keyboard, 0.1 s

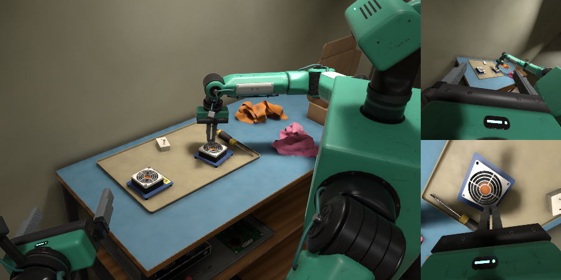R 43 794 1269, 0 100 0, -99 0 -11, 7. L -194 438 478, -4 7 100, 94 -33 6, 110. Base. Camera 853, 3 53 84, 100 -5 0

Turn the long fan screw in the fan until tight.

R> s1 e4 x7
